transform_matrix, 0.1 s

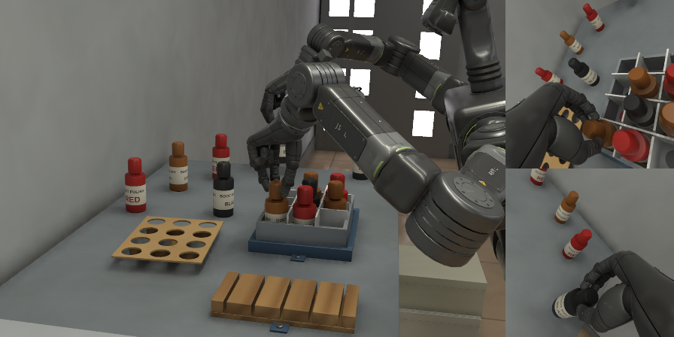R 535 -197 934, 0 0 -100, 96 27 0, 20, tips 15 28 124, 24 62 126, 6 64 126, -10 42 56, -22 42 51. L 462 276 913, 3 0 -100, -70 71 -2, 23, tips 15 -26 124, 25 -63 126, 6 -65 126, -10 -43 56, -22 -42 51. Base. Camera 282 1369 1243, 19 -95 -26, -98 -21 2
right matrix: -0.274 0.962 -0.004 0.535 0.962 0.274 0.001 -0.197 0.002 -0.003 -1.000 0.934; gripper: 0.020; thumb: 0.015 0.028 0.124; index: 0.024 0.062 0.126; middle: 0.006 0.064 0.126; ring: -0.010 0.042 0.056; little: -0.022 0.042 0.051
left matrix: -0.710 -0.703 0.034 0.462 -0.703 0.711 0.003 0.276 -0.026 -0.022 -0.999 0.913; gripper: 0.023; thumb: 0.015 -0.026 0.124; index: 0.025 -0.063 0.126; middle: 0.006 -0.065 0.126; ring: -0.010 -0.043 0.056; little: -0.022 -0.042 0.051
base: 0.000 0.000 0.000

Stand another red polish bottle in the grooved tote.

right matrix: -0.349 0.937 -0.005 0.510 0.937 0.349 0.001 -0.145 0.003 -0.005 -1.000 0.961; gripper: 0.005; thumb: 0.016 0.049 0.118; index: 0.022 0.051 0.122; middle: 0.006 0.053 0.121; ring: -0.010 0.043 0.056; little: -0.021 0.041 0.051
left matrix: -0.707 -0.706 0.034 0.466 -0.707 0.708 0.002 0.275 -0.026 -0.022 -0.999 0.944; gripper: 0.026; thumb: 0.015 -0.025 0.124; index: 0.025 -0.066 0.126; middle: 0.006 -0.067 0.126; little: -0.022 -0.042 0.050
